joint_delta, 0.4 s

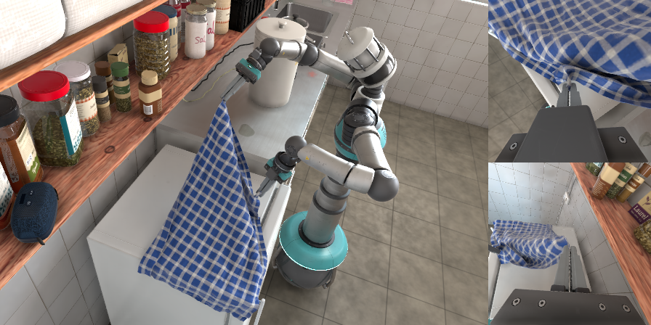R joints 105 -9 -73 61 -92 53 -8, 470 300 1247, 36 76 -55, 93 -24 27, 2. L joints 78 115 -76 132 83 -73 88, 261 428 1001, 31 12 -94, 89 -39 25, 3. Torso joints 252. Camera 116 1299 1926, 18 -72 -67, -93 -35 12

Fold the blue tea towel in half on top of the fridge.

R524555536595550559569498 L528576607458528466329497
